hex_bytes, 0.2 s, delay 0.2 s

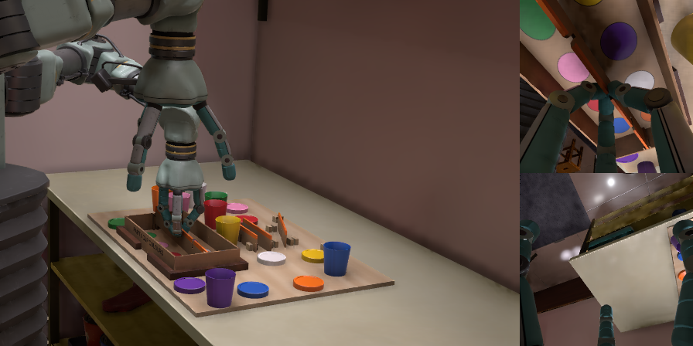R -107 287 1120, 0 100 0, 42 0 91, 142, tips 0 -82 147, 71 41 147, -71 41 147. L -131 544 1637, 0 100 0, 87 -1 48, 0, tips 0 10 146, 5 -3 146, -6 -4 145. Base. Camera 598, 1 25 97, 100 -6 0

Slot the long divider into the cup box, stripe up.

8008008008008008000008008008008008008008008008008008057DA800800800FFF8008CD8668E877F8A771A77F899800800800
